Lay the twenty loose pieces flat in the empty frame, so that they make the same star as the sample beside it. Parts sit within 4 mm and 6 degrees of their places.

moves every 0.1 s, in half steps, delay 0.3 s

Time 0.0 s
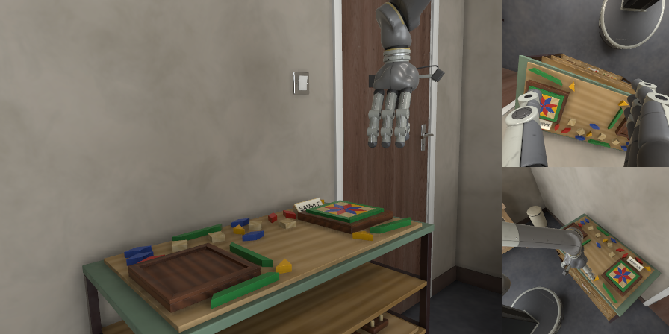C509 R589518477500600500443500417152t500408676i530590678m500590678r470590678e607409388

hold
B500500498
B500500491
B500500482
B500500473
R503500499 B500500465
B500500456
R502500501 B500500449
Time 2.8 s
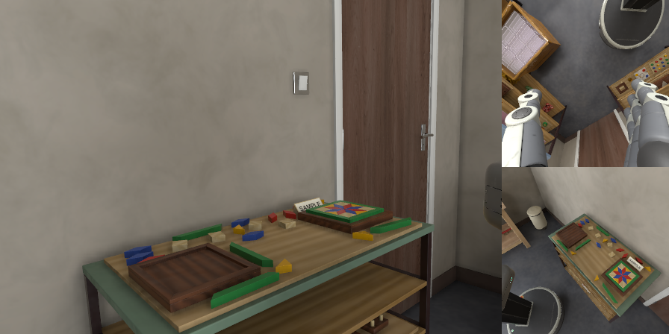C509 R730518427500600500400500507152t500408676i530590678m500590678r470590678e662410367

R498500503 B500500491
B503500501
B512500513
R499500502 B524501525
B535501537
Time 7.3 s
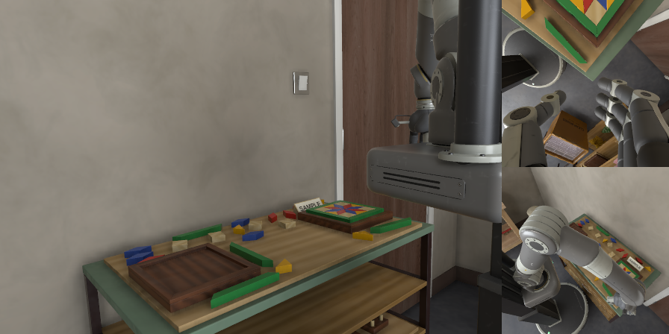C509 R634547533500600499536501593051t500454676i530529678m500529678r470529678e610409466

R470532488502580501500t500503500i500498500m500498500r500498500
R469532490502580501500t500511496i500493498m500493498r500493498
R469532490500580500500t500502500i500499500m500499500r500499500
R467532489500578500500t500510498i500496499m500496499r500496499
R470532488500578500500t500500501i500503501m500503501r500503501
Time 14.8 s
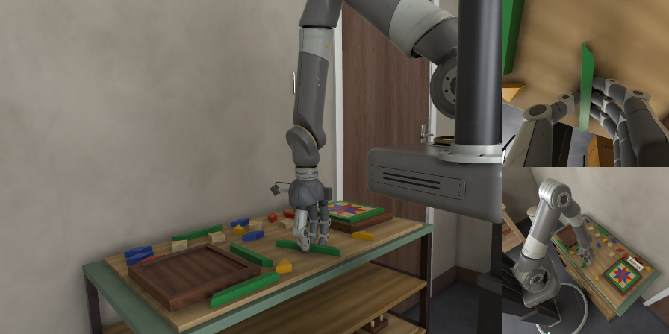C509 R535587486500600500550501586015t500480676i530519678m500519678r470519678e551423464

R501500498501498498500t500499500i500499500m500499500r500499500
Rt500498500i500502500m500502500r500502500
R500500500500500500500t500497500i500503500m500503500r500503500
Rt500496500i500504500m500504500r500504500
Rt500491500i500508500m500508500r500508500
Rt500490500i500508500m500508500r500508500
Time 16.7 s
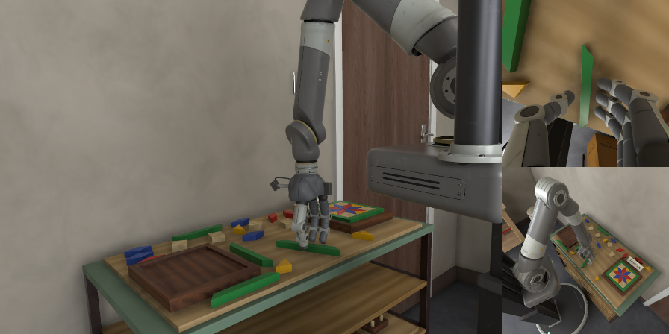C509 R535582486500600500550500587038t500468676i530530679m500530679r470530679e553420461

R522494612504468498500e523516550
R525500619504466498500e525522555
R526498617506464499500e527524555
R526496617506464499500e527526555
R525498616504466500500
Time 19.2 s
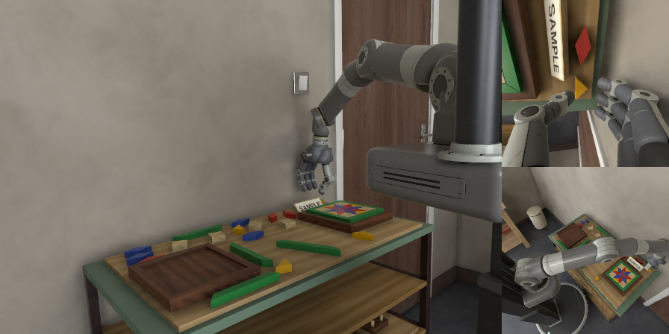C509 R561574608491599512439485578038t500468676i530530679m500530679r470530679e590469511

R503516502t500503499i500498499m500498499r500498499
R505532503t500506498i500496499m500496499r500496499
R507542504t500503499i500498499m500498499r500498499
R507540504502502501500t500504499i500498500m500498500r500498500
R503532502t500498500i500500501m500500501r500500501
R501526498t500498501
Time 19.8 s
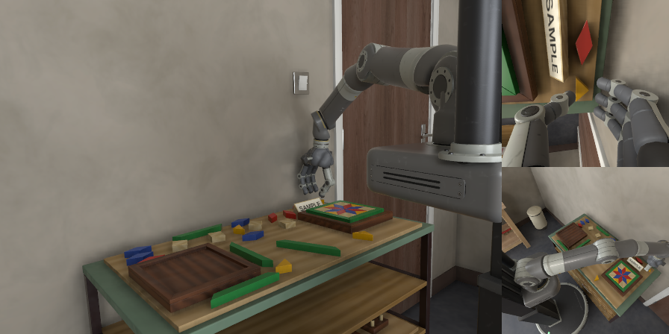C509 R562579608491599512439485578033t500471675i530528678m500527678r470528678e590471511

R500514500m500501500r500501500
hold
hold
hold
hold
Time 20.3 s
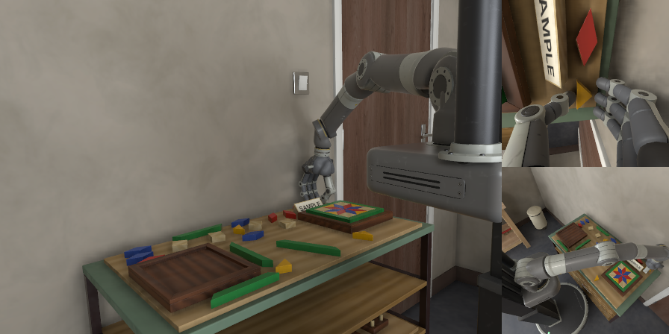C509 R563586609491599513440484578034t500470676i530527679m500527678r470528678e590476512

Rt500505500i500494499m500495500r500495500
hold
Rt500505500i500494500m500495500r500495500
Rt500505500i500495500m500495500r500495500
Rt500501500i500501500m500499500r500499500
Rt500503498i500500499m500498499r500499499
hold
Rt500503499i500499500r500499500
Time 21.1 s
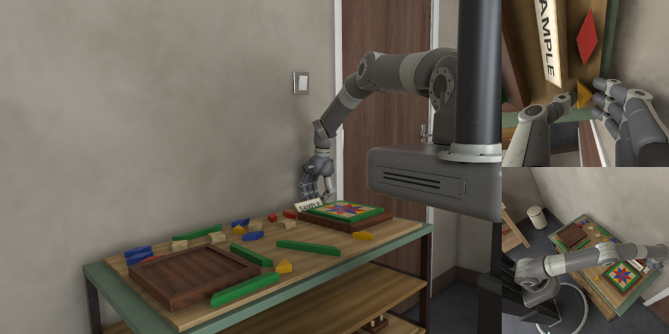C509 R563586609491599513440484578025t500475676i530520678m500523679r470521678e591476512

hold
hold
Rm500499500
hold
R500490500
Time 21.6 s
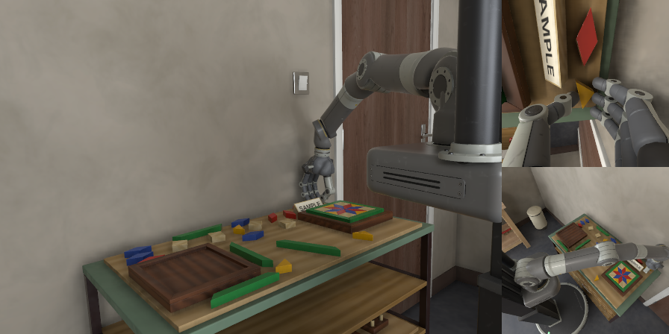C509 R563586609491599513440484578021t500477675i530521678m500522678r470521678e590476512

R500474500
R499454497t500501500m500499500
R498438492i500499500
R494442472499494502500t500499501i500500501m500501500
R495470471497492501500t500502500i500499500m500499500r500498500
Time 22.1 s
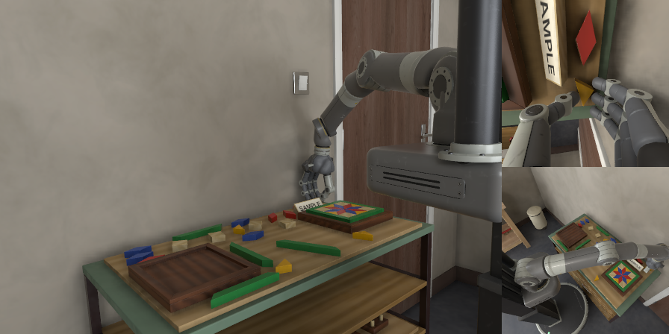C509 R563584609491599513440484578020t500478675i530520678m500521678r470521678e591474512

R498494487498496499500t500499501m500500501r500500501
Rt500501500m500499500r500499500
Rt500499501
Rt500501500i500499500r500498500
R500494500m500499500r500499500
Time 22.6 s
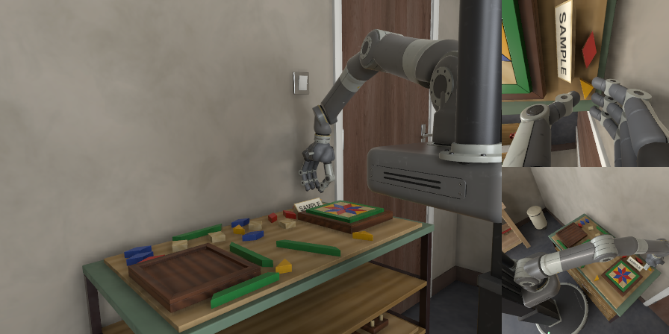C509 R562573604490599513437484576019t500478675i530520678m500521678r470520678e592463509

R500478500t500498500i500503500m500502500r500502500
R500462500t500493500i500508500m500507500r500508500
R501454498t500490500i500510500m500509500r500510500
R501460498r500508500
R500476500
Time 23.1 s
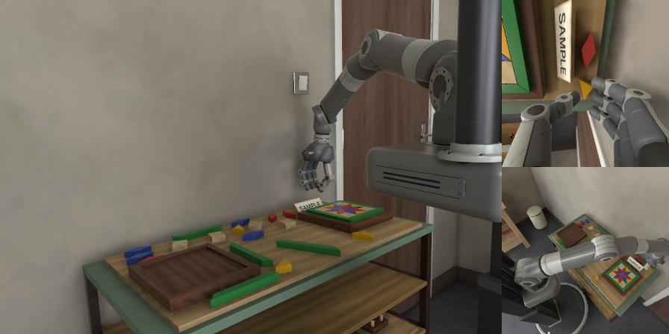C509 R562571604490599512437484576019t500478676i530519678m500520678r470519678e592462509

hold
hold
hold
R500500500
hold
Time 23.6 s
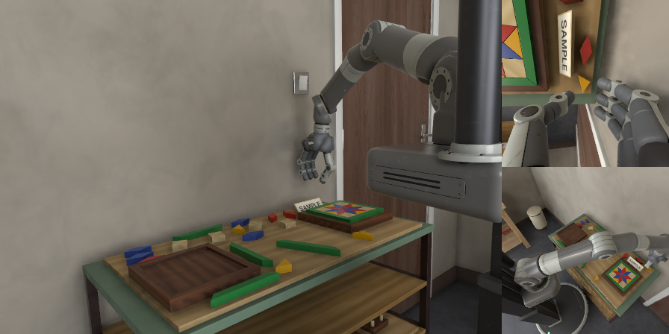C509 R562563604490599512437484576037t500469676i530529678m500529678r470529678e592457507

hold
R501516503498498499500
R500532504497496498500
R497546508496496495500
R499546509496496495500
R495538511497496498500
R492524514498498499500
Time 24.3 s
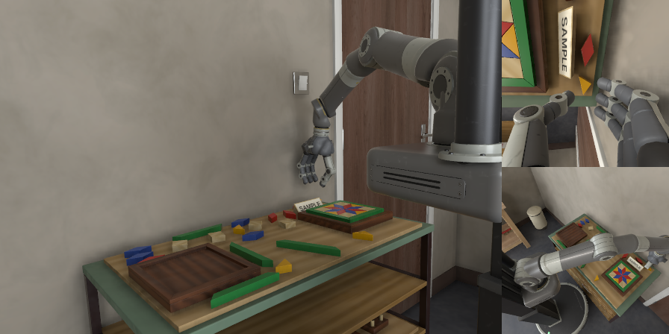C509 R562568605491599510436486575037t500468676i530529678m500529678r470529678e591461509

R494510510
R498502503
hold
hold
hold
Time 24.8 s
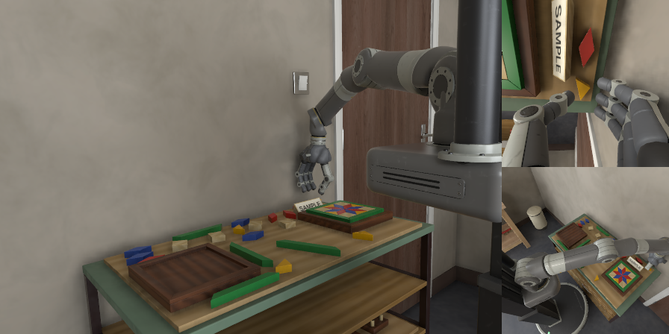C509 R560575608493599508434490574037t500468676i530529678m500529678r470529678e588474512

R498514499
R498530499
R500540500
R500538500
R501534498
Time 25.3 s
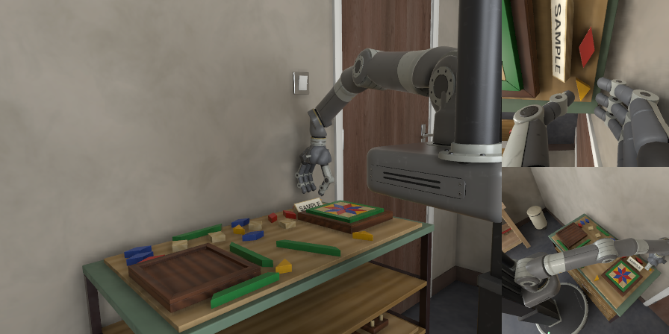C509 R560577607493599508434490574037t500468676i530529678m500529678r470529678e588474512

R500524500
R500514500
hold
hold
hold
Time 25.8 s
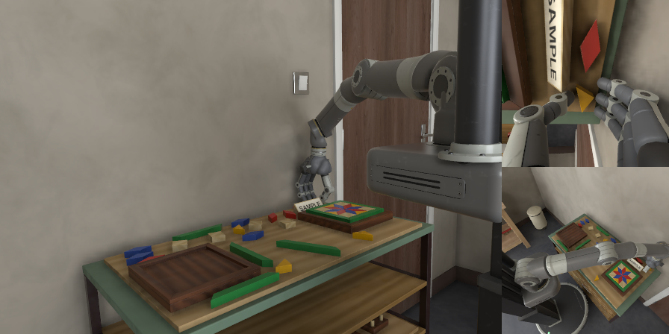C509 R560586607493599508434490574037t500468676i530529678m500529678r470529678e587481513

hold
Rt500508500i500492500m500492500r500491500
Rt500501500i500499500m500499500r500499500
Rt500505499i500498499m500498499r500498499
Rt500505499i500498499m500498499r500498499
Rm500497500
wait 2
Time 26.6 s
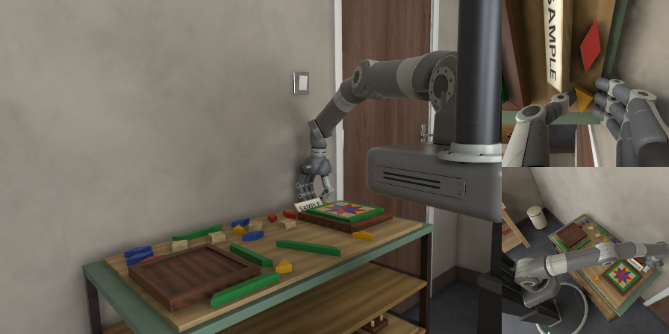C509 R560586607493599508434490574031t500472676i530526678m500526678r470526678e587481513

Ri500499500m500497499r500499500
Rr500499500
Ri500499500
Rt500503499r500499500
hold
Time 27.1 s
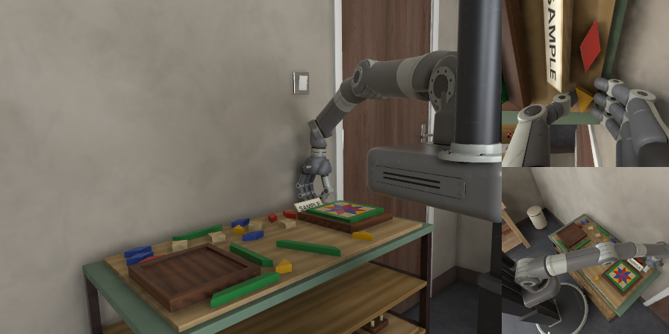C509 R560586607493599508434489574027t500475675i530524677m500525678r470523677e587481513

R500490500
R500474500m500497499
R499454497
R498438492
R495444474500496500500
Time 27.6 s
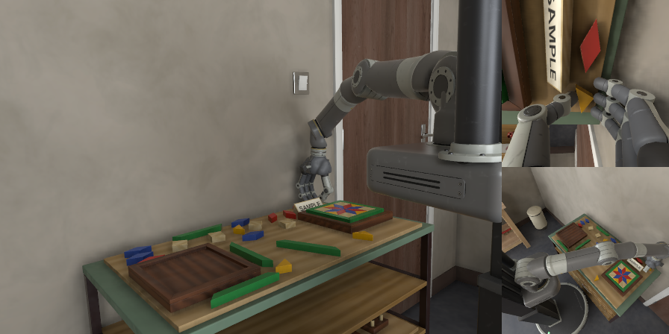C509 R560586607493599508434489574027t500475675i530523677m500525678r470522677e587481513

R490466444498492499500
R487484426498490499500
R484492412500486500500
R483498402500482500500m500496499
R480500396498482499500
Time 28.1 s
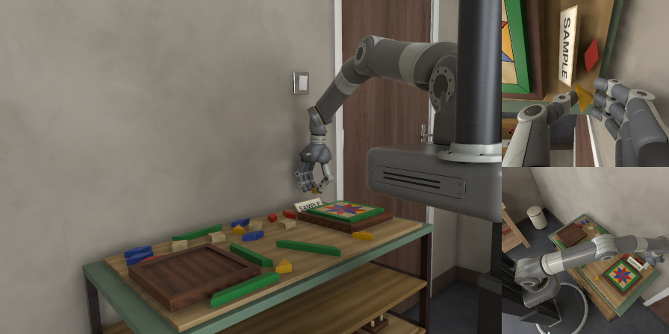C509 R559573601493599508431489572027t500475675i530523677m500525678r470522677e589463509

R479500393497482501500
R481500394497482501500
R483500395498482499500
R480502396498482499500
R480502396498482499500t500502500
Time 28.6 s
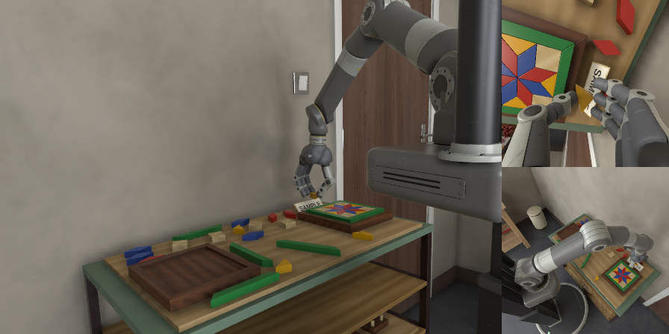C509 R554572574492599507421489560027t500475675i530523677m500525678r470522677e591441499

R481500397498482499500
R481498397497482501500
R479500397497482501500i500499500
R480502399498482499500t500503499
R482512404498484499500
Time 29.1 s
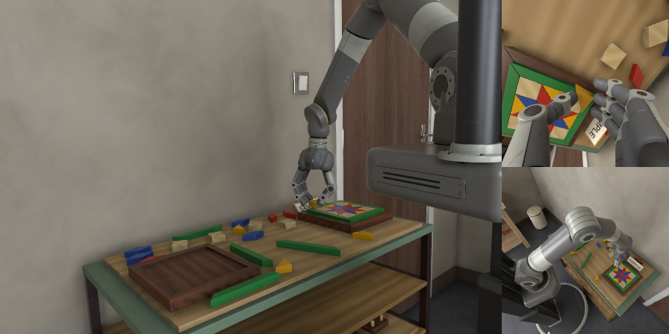C509 R549572545491599506412489546027t500475675i530523677m500525678r470522677e589427488

R484526415498488499500r500499500
R492544448
R497558482497498501500
R501552498
R502534501500500500500
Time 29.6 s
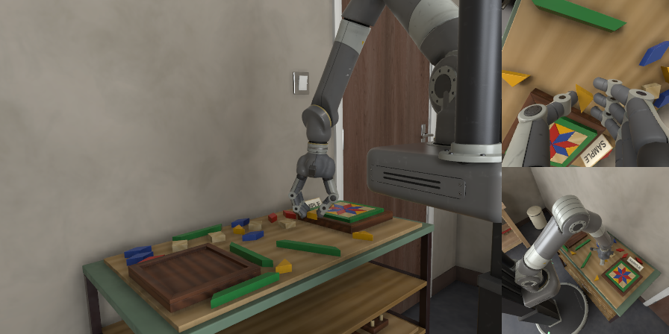C509 R543575518491599504406490532026t500475675i530522677m500525678r470522677e584421480

R500516500
hold
hold
R500500500
Rm500496499
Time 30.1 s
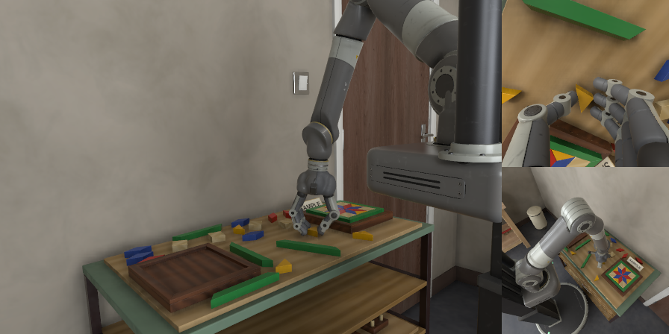C509 R543586516491599503405490531026t500475675i530522677m500525678r470521677e579427486

hold
hold
Rt500501500m500498500
Rt500501500m500499500
Rt500499500i500502500m500501500r500502500
Rt500497500i500503500m500503500r500503500
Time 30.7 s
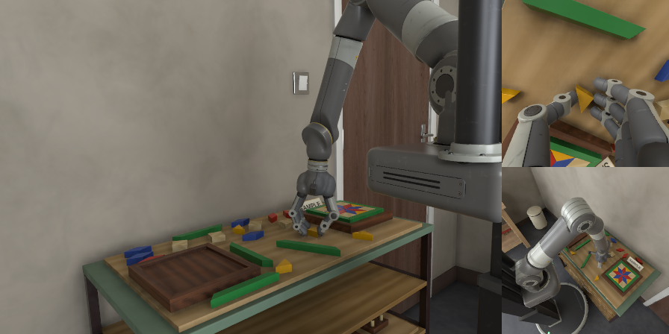C509 R543586516491599503405490531027t500475675i530522677m500525678r470521677e579427486

Rt500496500i500505500m500504500r500505500
Rt500496500m500504500
Rt500496500i500504501m500501500r500505501
hold
R500498500
hold
Rt500499500i500501500r500501500
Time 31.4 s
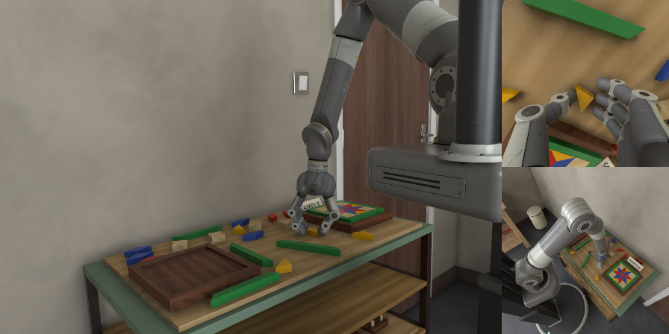C509 R543586516491599503405490531036t500470675i530527677m500530678r470527678e579427486

hold
R500490500i500501500r500501500
R500472500m500501500
R496454500
R487440502
R462446505500504500500
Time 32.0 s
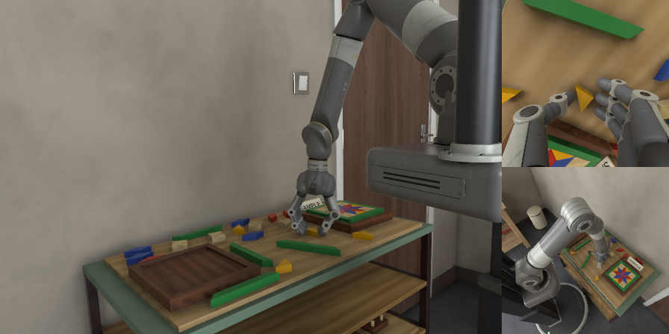C509 R543585516491599503405490531037t500469676i530529678m500529678r470529678e579427485

R425468508500512500500
R396490509500518500500
R386498509500522500500e433524498
R389500509500522500500
R390500510500522500500
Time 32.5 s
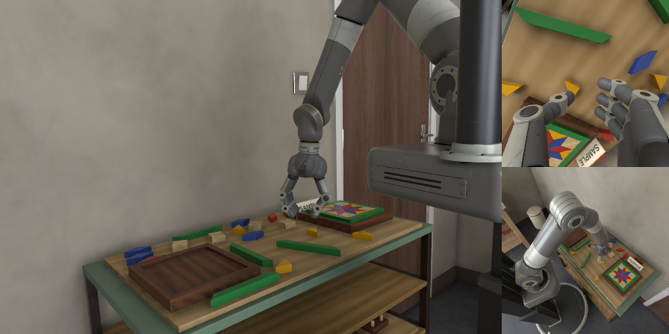C509 R534573517490599504407490535038t500469676i530529678m500530678r470529678e578420478

R388500510502522501500
R386500509502522501500
R389500509502520501500
R390500510502520501500
R390500510501522503500
